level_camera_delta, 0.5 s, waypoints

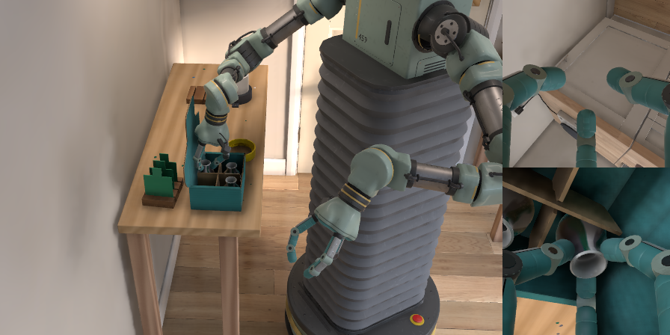R -128 965 1337, -21 98 2, -97 -21 6, 25, tips 0 -20 146, 19 11 146, -17 10 146. L 109 833 808, -56 73 -40, 61 69 39, 40, tips 0 28 146, 24 -14 146, -24 -14 146. Base. Camera 1042, 0 59 81, 100 0 0

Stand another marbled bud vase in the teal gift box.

R497510501499499501505t500497500i502501500m497502500 L500500500500500500501t500500500i500500500m500500500 B500500500
